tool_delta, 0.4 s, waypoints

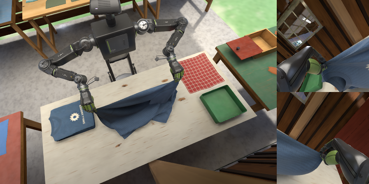R -331 872 290, 20 83 -52, 29 -56 -78, 0, tips 15 50 120, 23 58 127, 3 51 125, -12 47 122, -28 49 109. L 237 876 507, 19 84 -51, -30 54 78, 0, tips 15 -36 125, 21 -52 126, 8 -52 126, -12 -47 122, -28 -49 110. Base. Camera 1138, -4 90 43, 100 4 0

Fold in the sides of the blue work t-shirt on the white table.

R500426517508500500500t504525485i496474488m502491495r500500500l500500500 L500574518493500500499t505460479i497522489m496514492r500500500l500499500
